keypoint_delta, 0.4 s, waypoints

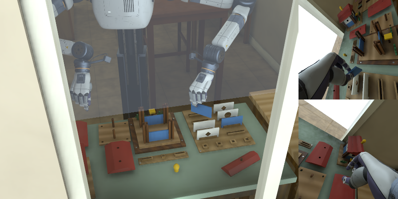R -287 865 1203, 0 100 0, -7 0 -100, 11, tips 15 28 125, 15 65 125, 6 43 74, -10 40 66, -21 39 59. L 172 911 1253, 7 99 -9, 69 1 73, 0, tips 18 -38 124, 18 -56 124, 7 -43 74, -10 -40 66, -21 -39 60. Base. Camera 1066, -2 57 82, 100 4 0

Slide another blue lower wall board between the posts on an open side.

R500500500500501495500501504t500500500i500500500m500500500r500500500l500500499 L416476521504498478494500493t501495499i500504499m500500499r500500500l501500500 B500500500
